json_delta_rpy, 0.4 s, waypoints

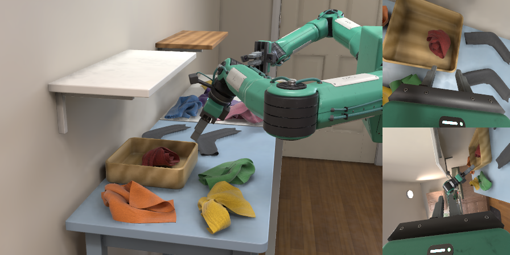R 490 -145 1075, 31 95 4, 0 5 -100, 13. L 614 165 909, 50 -11 -86, 1 -99 14, 49. Base. Camera 376 1408 1328, 19 -93 -31, -98 -21 1

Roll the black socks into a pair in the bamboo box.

{"right": {"position": {"x": 87.2, "y": 8.1, "z": -51.5}, "rotation": {"roll": -20.5, "pitch": -2.7, "yaw": -14.2}}, "left": {"position": {"x": 0.1, "y": 0.1, "z": -0.1}}}
